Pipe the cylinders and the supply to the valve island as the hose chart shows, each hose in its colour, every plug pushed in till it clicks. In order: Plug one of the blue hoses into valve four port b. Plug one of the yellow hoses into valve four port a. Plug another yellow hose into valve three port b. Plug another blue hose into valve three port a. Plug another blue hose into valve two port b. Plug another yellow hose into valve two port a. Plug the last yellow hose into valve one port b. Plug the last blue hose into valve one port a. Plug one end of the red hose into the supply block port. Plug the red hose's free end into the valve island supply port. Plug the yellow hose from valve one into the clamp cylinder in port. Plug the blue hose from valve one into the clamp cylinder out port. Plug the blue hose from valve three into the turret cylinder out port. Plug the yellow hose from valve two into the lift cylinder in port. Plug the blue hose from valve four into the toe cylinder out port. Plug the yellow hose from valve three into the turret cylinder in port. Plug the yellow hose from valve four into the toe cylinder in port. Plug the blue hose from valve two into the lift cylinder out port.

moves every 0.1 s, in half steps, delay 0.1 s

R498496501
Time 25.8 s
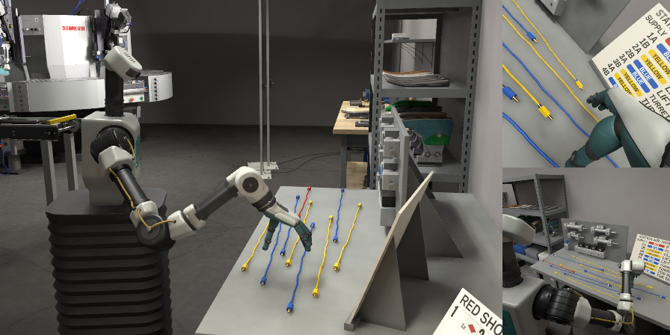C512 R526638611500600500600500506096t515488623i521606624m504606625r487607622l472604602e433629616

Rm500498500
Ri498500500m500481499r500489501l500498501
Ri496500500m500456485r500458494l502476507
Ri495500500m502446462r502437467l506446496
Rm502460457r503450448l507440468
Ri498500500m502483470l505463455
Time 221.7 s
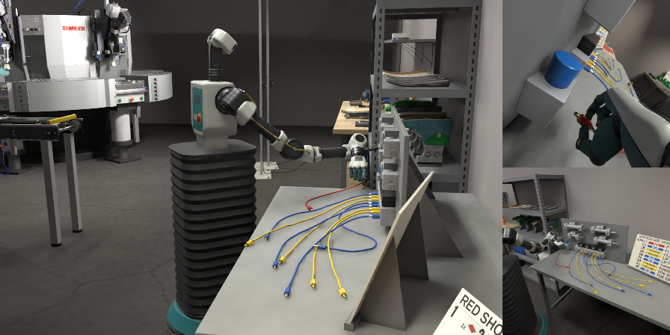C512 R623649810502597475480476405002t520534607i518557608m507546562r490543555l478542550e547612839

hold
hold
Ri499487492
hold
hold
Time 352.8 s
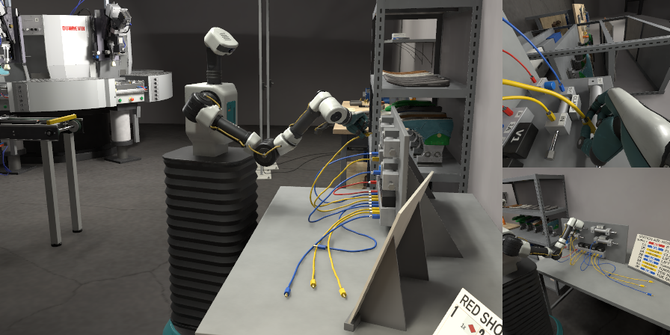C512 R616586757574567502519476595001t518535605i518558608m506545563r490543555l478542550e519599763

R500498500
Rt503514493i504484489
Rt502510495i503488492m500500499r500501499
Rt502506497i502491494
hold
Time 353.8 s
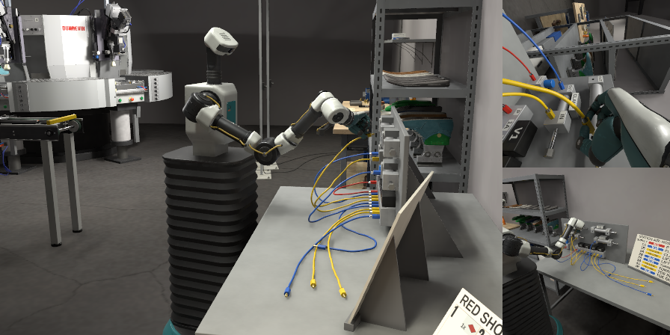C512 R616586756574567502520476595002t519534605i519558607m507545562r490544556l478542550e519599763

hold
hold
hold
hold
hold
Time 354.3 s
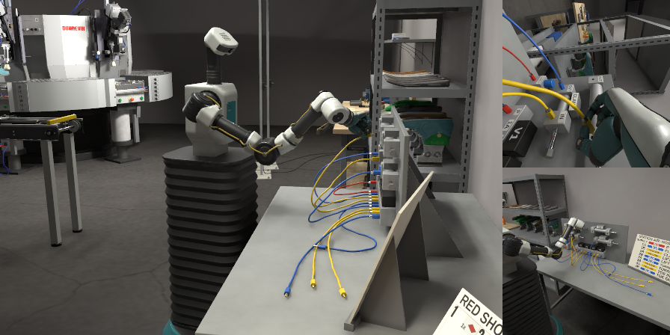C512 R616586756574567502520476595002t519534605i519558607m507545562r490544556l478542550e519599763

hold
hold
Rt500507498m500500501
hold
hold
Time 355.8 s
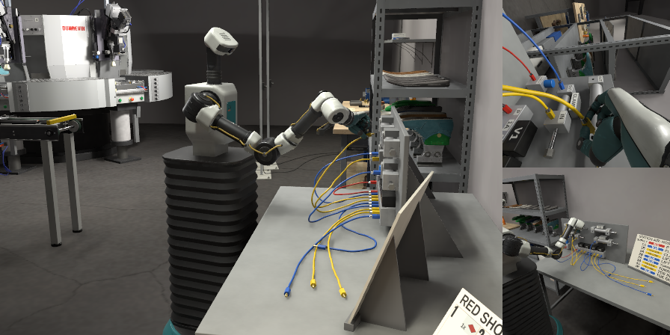C512 R616586756574567502520476595003t518534606i519558607m506545563r490544556l478542550e519599763

hold
hold
hold
hold
hold
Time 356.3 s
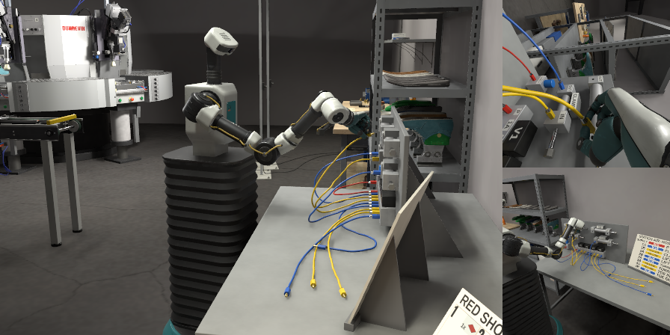C512 R616586756574567502520476595003t518534606i519558607m506545563r490544556l478542550e519599763

hold
hold
hold
hold
hold
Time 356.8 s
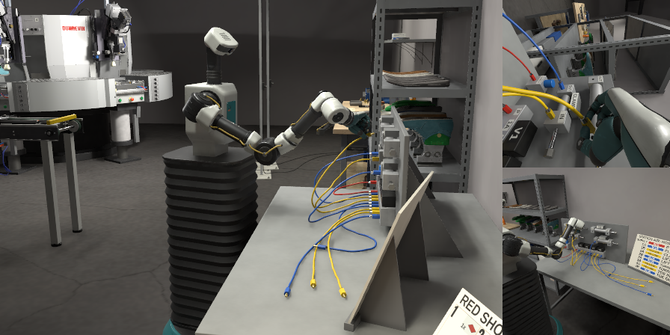C512 R616586756574567502520476595003t518534606i519558607m506545563r490544556l478542550e519599763

hold
hold
hold
hold
hold
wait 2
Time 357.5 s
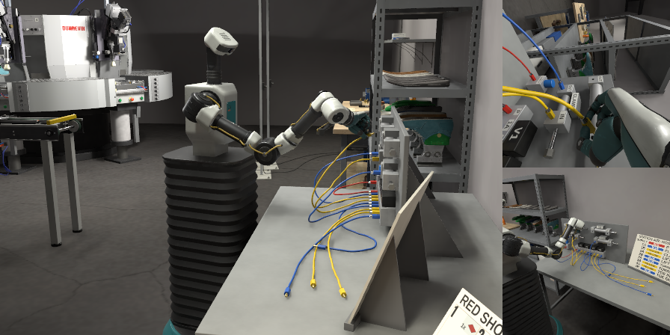C512 R616586756574567502520476595003t518534606i519558607m506545563r490544556l478542550e519599763

hold
hold
hold
hold
hold
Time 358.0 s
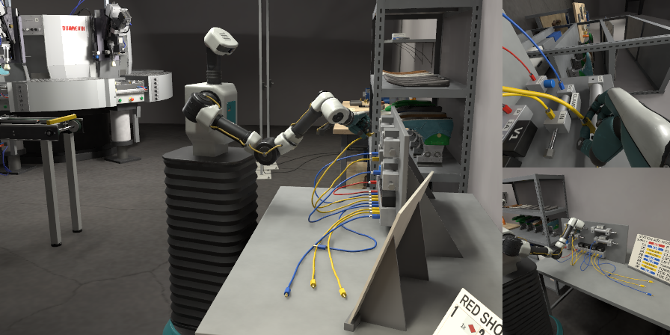C512 R616586756574567502520476595003t518534606i519558607m506545563r490544556l478542550e519599763

hold
hold
hold
hold
hold
hold
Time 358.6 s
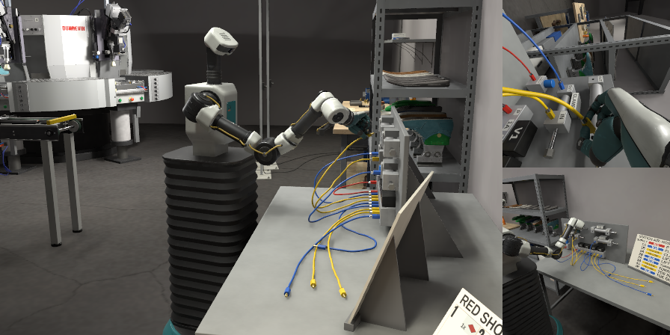C512 R616586756574567502520476595003t518534606i519558607m506545563r490544556l478542550e519599763

hold
hold
R516502502501496511500
R529506501504494517500
R527502501503496513500t501509496i502491494
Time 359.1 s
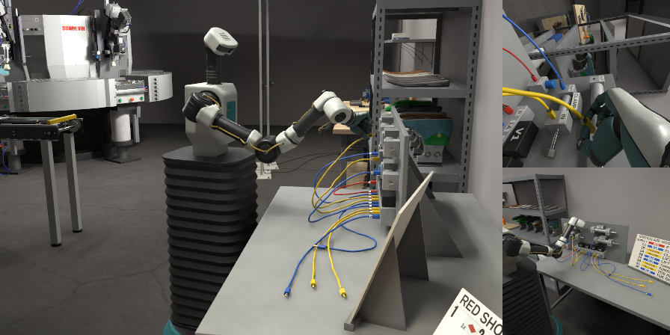C512 R618587756571570504519476595003t518534606i519558607m506545563r490544556l478542550e520597762

R516500500t501511495i502489493
R510496501
R506494501t501508497i502491495
R503496503
R501496502
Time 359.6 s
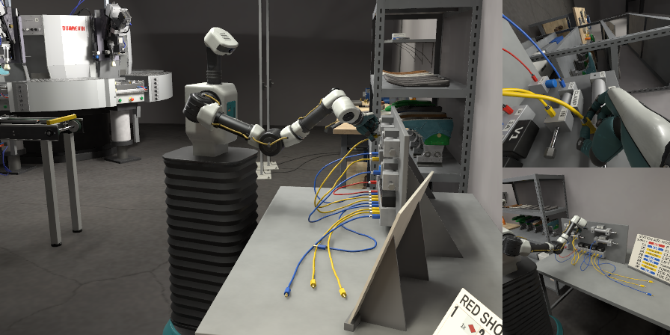C512 R622588756568573505519476595003t518534606i518558607m506545563r490544556l478542550e523590761

hold
hold
Rt501510496i502490493
Rt501512495i502488492
Rt501514494i502486491
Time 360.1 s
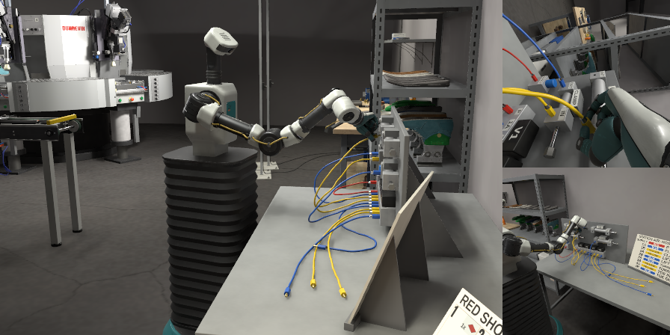C512 R622587755568573505519476595002t519534606i520558607m506545563r490544556l478542550e523589761

R501494504499502496500t501513494i501487491
R501490504499504489500t501512494i499488492
R501486504496504484500t501511495i500489493
R500480500494506482500t501510496i501490494
R500482498498504485500t500509496i501491494
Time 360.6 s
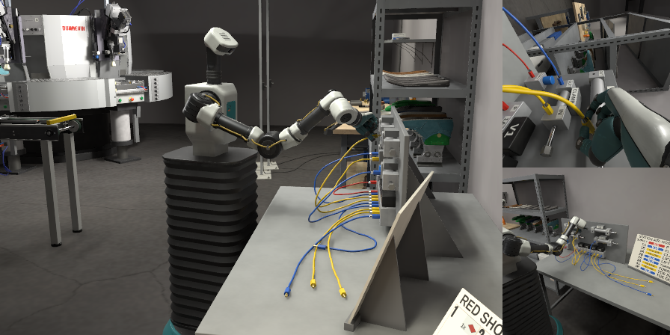C512 R622587756573568502520476595002t519534606i520557607m506545563r490544556l478542550e522592762

R502486499498502491500t500508496i501491494
R502490499t499508497i501492494
Rt499507497i500492495
hold
hold
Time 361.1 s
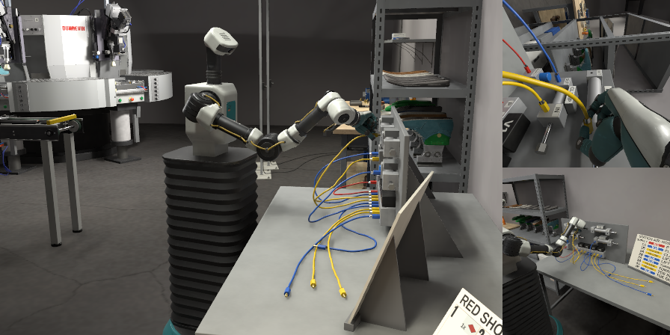C512 R623585755577564500520476595003t519534606i519558607m506545563r490544556l478542550e521595762

hold
hold
Rt500506498
hold
hold
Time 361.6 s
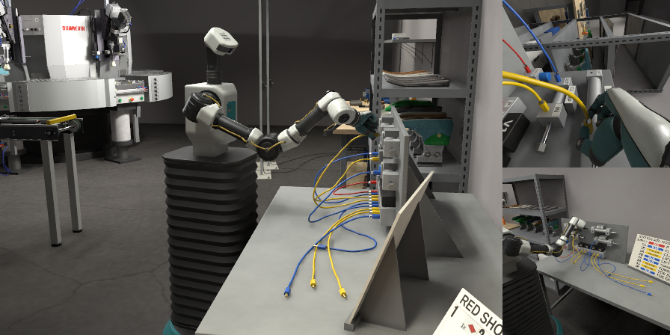C512 R623585755577564500520476595003t519534606i518558607m506545563r490544556l478542550e521594762

R502492500t500509496i502491494r499499500l500500501
R504492501t501516492i503485490m500500501r499499501
R508494500t501519489i504482487
R510494501t501520489i504481487
R515492500m500500499r500500499
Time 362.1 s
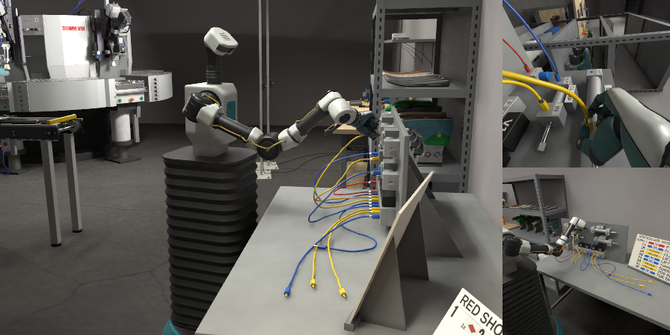C512 R624585755576564500520476595002t519535605i519557606m506545563r489543557l478542551e522594762

R517490498
R521490499
R523490498
R523490498500502498500t501519490i504482490
R518486501
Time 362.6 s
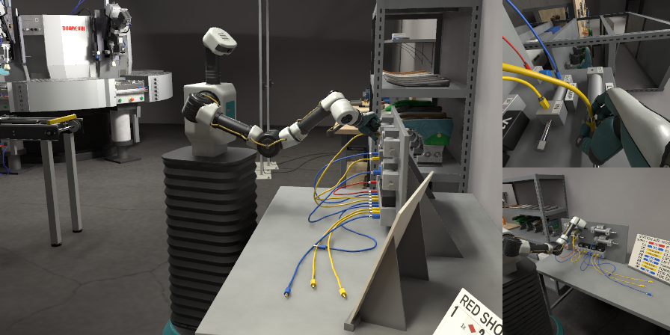C512 R626586754576565500520476595000t520537603i519554605m506545562r489543556l478542551e523591762

hold
hold
hold
R506490501
R496494501t498518489i503486492r500501501
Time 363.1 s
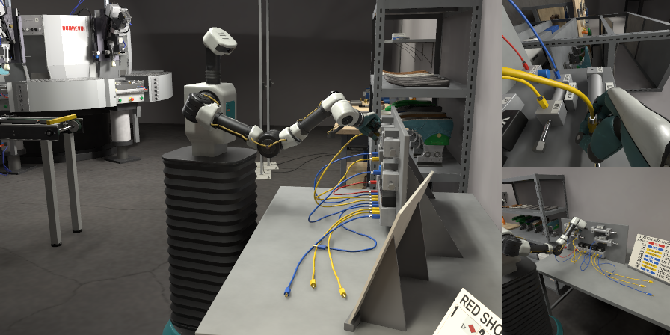C512 R626586755578563500519475595000t522540604i520551604m507545562r490542555l478542551e522592762

R493494502
Ri503485490
R495492503t499518488i504484489
Ri504483489
R497496503500500500500i504483488
Rt499519486
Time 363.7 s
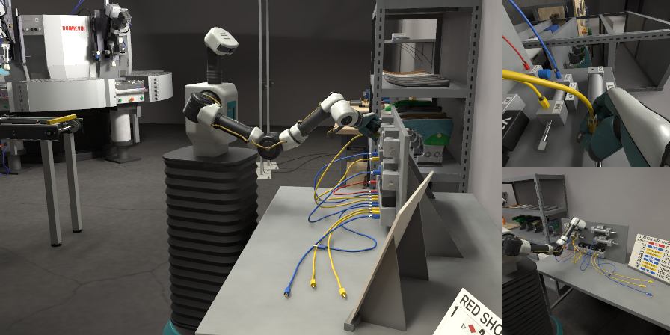C512 R626587755577564500520476595000t522542606i519551606m506545562r490543556l478542551e522593762

Ri504483487
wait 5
Rt500519486
Rt499516489i503486490m500500502r500500501l501499500
R497492503t497504495i501497496r500499502l500499501
R498490501t496492500i499510500m500497507r500498506l501497505
Rt496487502i498514501m500499506r500498509l501498505
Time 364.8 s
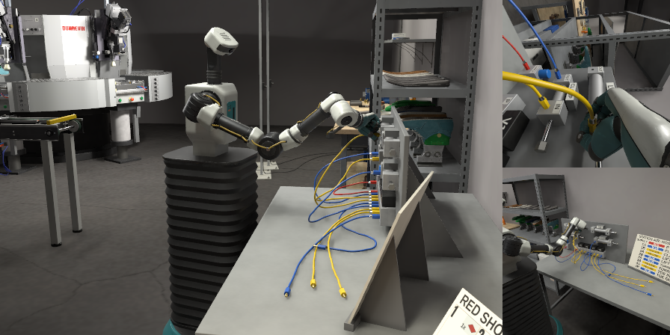C512 R626587755577564500520475595000t521541606i520551606m506545564r490542557l478541552e522593762

Rt496487503m500499507
Rt496491501m500500505r500500506l500500502
R499498504500500502500t498497499m500500506l500500502
R499500504t500501498m500500503r500500501
Rr500500499l501500502
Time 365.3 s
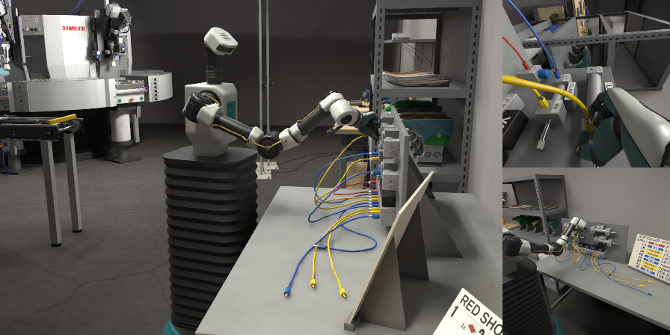C512 R626586754577564500520476595012t517527607i518565608m507543574r490540567l478539558e522593762

hold
R491496504
R480490505
R480488505
R489490503
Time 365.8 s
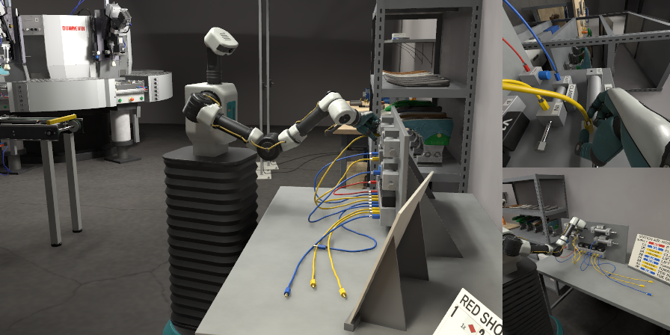C512 R623585755577564500520476595011t517528606i518565608m507543574r490540566l479539559e521594762

hold
hold
Rt500501500i500499500
Rt500505500i500495500
R497496503
Ri500495500
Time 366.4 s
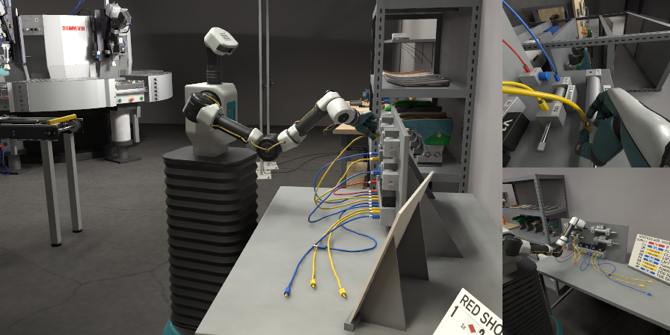C512 R623585755577564500520476595009t517530606i518563608m507543574r490540566l479539559e521595762

Rt500498500i500495500
Rt500497500i500495500
Rt500499499i500499499
Rt501509496i501493495m500500498r500500498l500500499
Rt502518492i503487491m500500497r500500497l500500497
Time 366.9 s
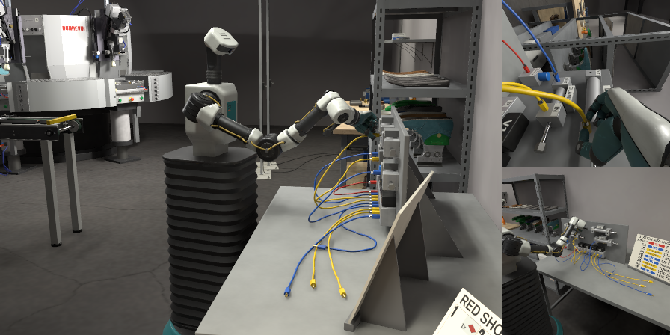C512 R622585755577564500520476595006t517530606i518557608m507543574r490540566l479539559e521595762

Rt503521489i504483488m500500497r500500497
Rm500500497r500500497l501501497
Rt503521488i505480486m500500497r500500497
Rm500500497r500500497l501501498
Rm500500497r500500497l500500498
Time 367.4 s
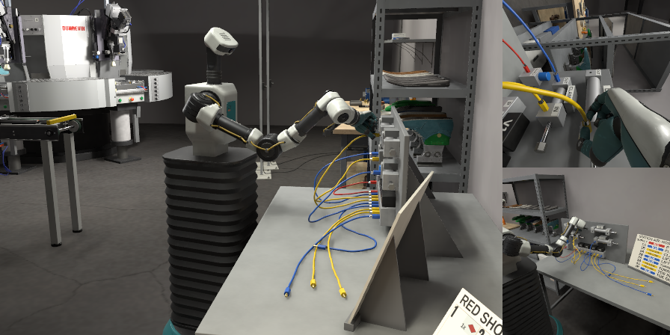C512 R622585755577564500520476595002t517533606i518558608m507543570r490540562l479540555e521595762

hold
R501496502m500500497r500501497l500500498
R503496503
R508496502
R512494501m500501498r500501498l500501499
R516494502
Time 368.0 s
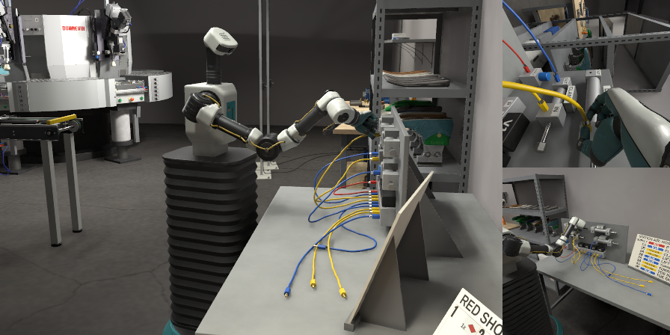C512 R622585755577564500520476595002t518533606i518558608m507543565r490541558l479540552e521594762

R518496501
R520496501t500520488m500501499r499502499l500501499
R518496501
R516496502
R516498500
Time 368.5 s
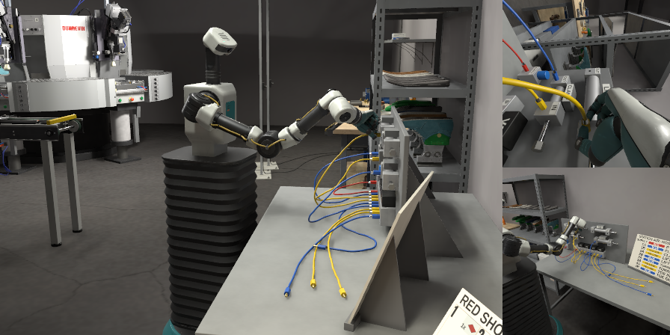C512 R624584754577564500520476595003t520533606i518558607m507545563r490543556l478542551e522592762

R518498501
hold
Rt499521488i504480488
hold
hold
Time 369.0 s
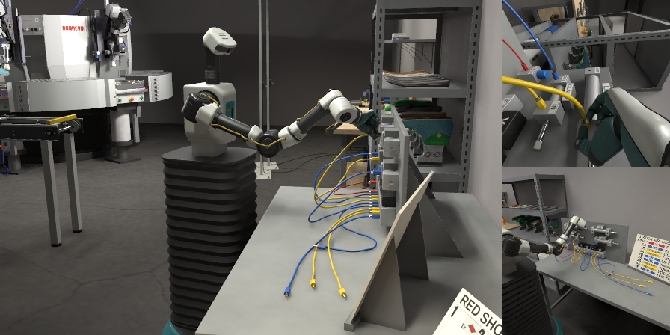C512 R625584754577564500520476595003t521533606i519557607m507545563r489543556l478542551e523591762

R507498504
R499498504
R493498504
R490498506
R490496506t500521486i504481485
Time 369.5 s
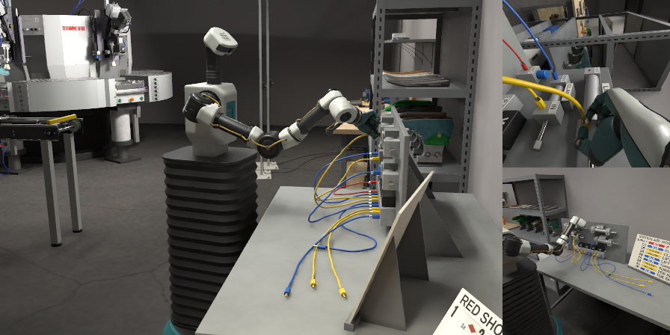C512 R625584754577564500520476595003t520533607i519557608m507545563r489543556l478542551e522593762

R492496506
hold
hold
R497494505t501515492i503485490
R501494504t500505498i501495498
Rt500499500i500501500
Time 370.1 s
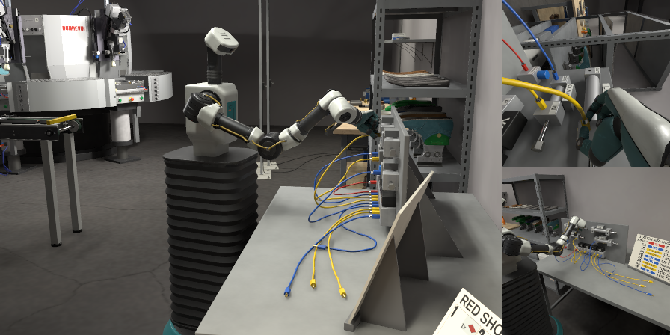C512 R624584754577564500520476595003t519533607i518557609m507545563r489543556l478542551e522593762

Rt500496501i500504500
Rt500494501i499507499m500500501
Rt499491501i499509499m500499505r500499502l500499501
Rt499495499i499506499m500498507r500498506l500499504
Rt499500498m500498508r500498504l501498504
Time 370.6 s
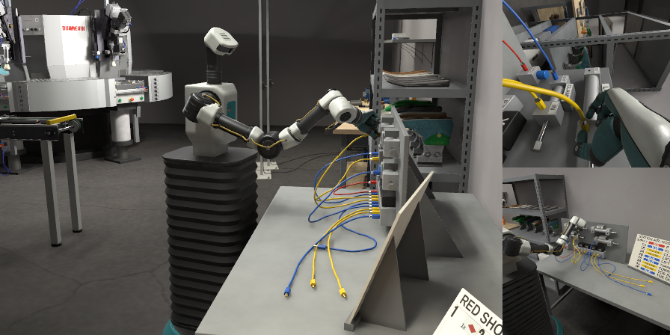C512 R624584754577564500520476595015t518525608i518566608m507544566r490543557l478542551e522592762

Rm500500506r500498506l501498506
Rt499503499r500499505
R494494500i500499500m500501502r500499505l501499504
R480484497500504500500r500500502
R467476494498506501500r500500501
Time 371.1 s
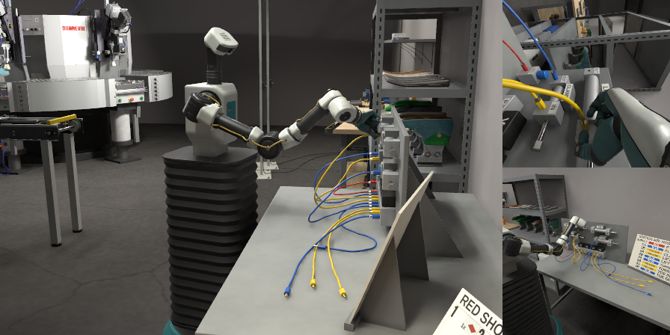C512 R624583754577564500521476595013t517527606i517567608m507544573r490540565l479539559e522593762

R456474485498508501500
R451478475500510502500
R444486461500512502500
R436492451497516503500
R428498441497518503500
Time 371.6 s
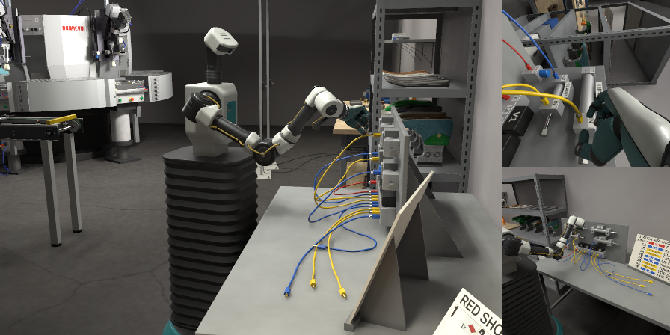C512 R611579746576565492530477593012t517528606i517566608m507544574r490540566l479539559e518599759

R426504434497520503500
R429510430497522503500
R429514428497524505500
R431518429497526505500
R433522429497526505500
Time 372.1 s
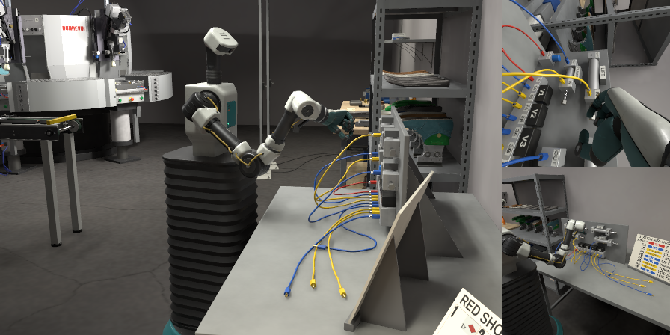C512 R590582725569567473551481584012t517528606i517566608m507544574r490540566l479539559e502610745

R431526429497528505500
R433528429497528505500
R436530428497528505500
R438530428495528505500
R437534430495530505500
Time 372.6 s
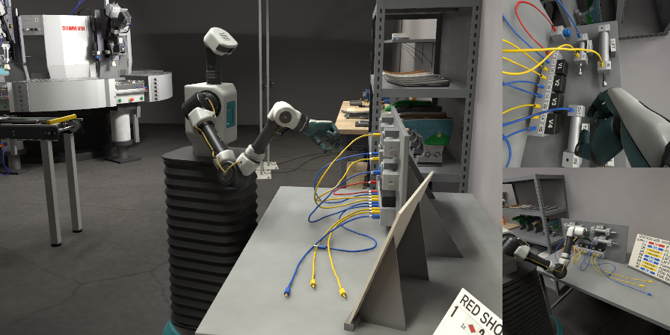C512 R575590706559569457569485571012t517528606i517566608m507544574r490540566l479539559e486615734

R437536430495530505500
R437538430497530505500
R437538430497530505500
R437542432495532505500
R439542433495532505500
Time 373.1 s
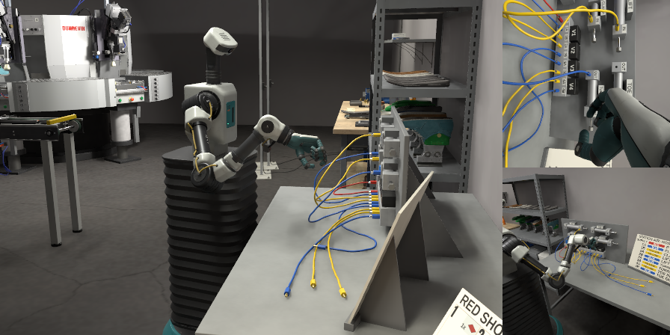C512 R557600686541569441586491550012t517528606i517566608m507544574r490540566l479539559e462616724

R441542433495530505500
R441544433495530505500
R441546433497530505500
R441544433497530505500
R439544431495530505500
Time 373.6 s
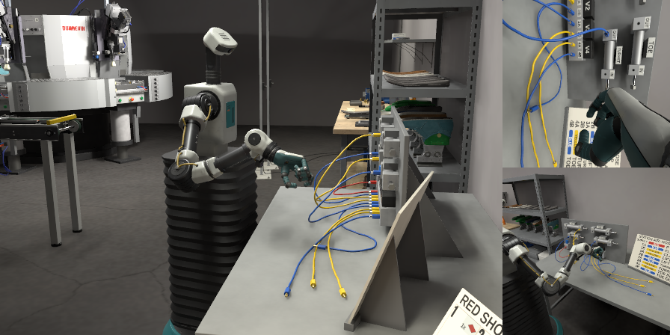C512 R541613667520569430597497525012t517528606i517566608m507544574r490540566l479539559e442612720

R441546433495530505500
R439546433495530505500
R441546431497528505500
R439544431497528505500
R439544431495526505500
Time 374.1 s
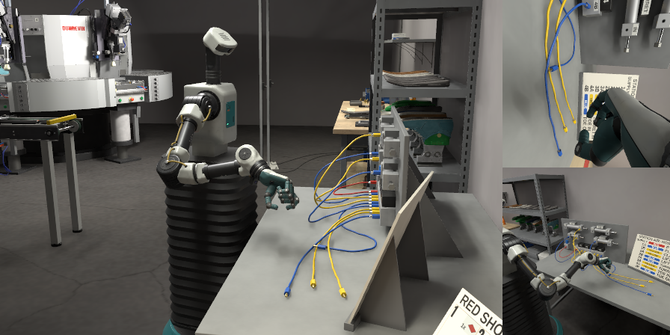C512 R523627647496567426600501496012t517528606i517566608m507544574r490540566l479539559e431607718

R439544431495526505500
R439544431497526505500
R439544431497524503500
R439540431495522503500
R437540430495522503500
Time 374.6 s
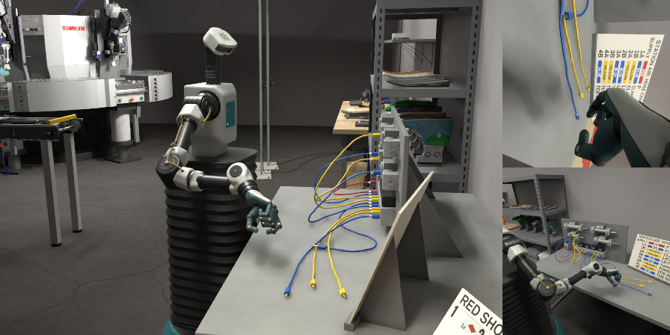C512 R507638629479564426597504476012t517528606i517566608m507544574r490540566l479539559e431608719

R439538431497520503500
R441536433497518503500
R454528447497512503500
R475514475498506501500
hold
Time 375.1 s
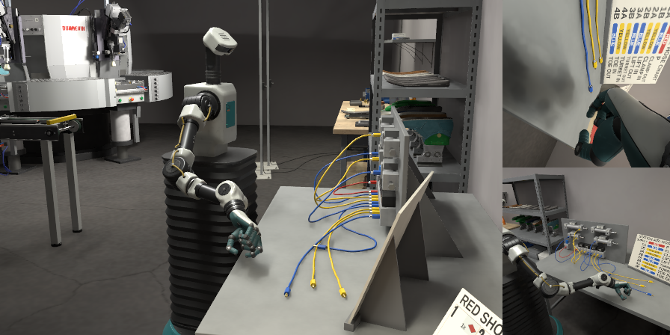C512 R492648612466562429592506461012t517528606i517566608m507544574r490540566l479539559e438610718

hold
hold
hold
hold
B500496503
R500496502 B501488508
